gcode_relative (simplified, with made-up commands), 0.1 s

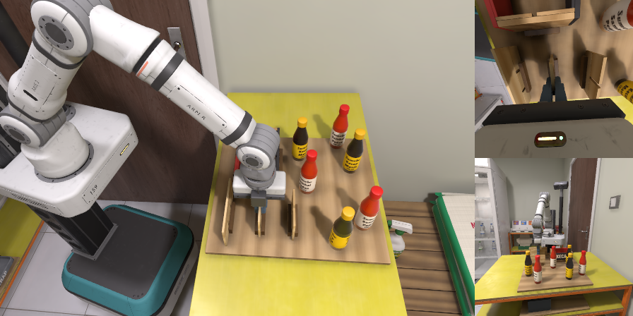R 639 24 912, -1 1 -100, 97 26 0, 5. Base. Camera 780 -364 1600, -28 58 -77, 93 35 -7

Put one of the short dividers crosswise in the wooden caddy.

G91 G1 X-1.5 Y4.1 Z16.6 A0.0 B0.0 C0.2 S0.2
